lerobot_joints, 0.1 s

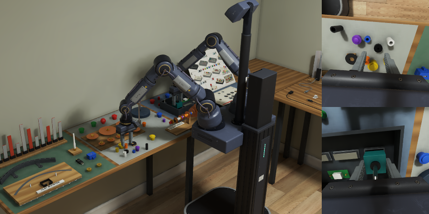R joints -29 57 -10 87 -15 45 34, 494 -12 65, 0 -1 -100, 0 100 -1, 49. L joints 48 29 -9 95 -11 40 -49, 311 567 63, 0 0 -100, 2 100 0, 44. Torso joints 540. Base. Camera -1454 1953 1372, 66 -61 -44, -68 -73 0
{"right_j1.pos": -29.2, "right_j2.pos": 57.1, "right_j3.pos": -10.3, "right_j4.pos": 87.3, "right_j5.pos": -14.5, "right_j6.pos": 44.8, "right_j7.pos": 34.0, "right_grip.pos": 45, "left_j1.pos": 47.5, "left_j2.pos": 29.3, "left_j3.pos": -9.0, "left_j4.pos": 94.7, "left_j5.pos": -10.7, "left_j6.pos": 40.2, "left_j7.pos": -48.5, "left_grip.pos": 40, "t1.pos": 539.9, "forward.pos": 0.0, "left.pos": 0.0, "turn_left.pos": 0.0}

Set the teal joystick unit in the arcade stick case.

{"right_j1.pos": -29.2, "right_j2.pos": 57.1, "right_j3.pos": -10.3, "right_j4.pos": 87.3, "right_j5.pos": -14.5, "right_j6.pos": 44.9, "right_j7.pos": 34.0, "right_grip.pos": 41, "left_j1.pos": 48.7, "left_j2.pos": 30.5, "left_j3.pos": -9.1, "left_j4.pos": 93.1, "left_j5.pos": -10.2, "left_j6.pos": 40.3, "left_j7.pos": -49.1, "left_grip.pos": 40, "t1.pos": 540.0, "forward.pos": 0.0, "left.pos": 0.0, "turn_left.pos": 0.0}
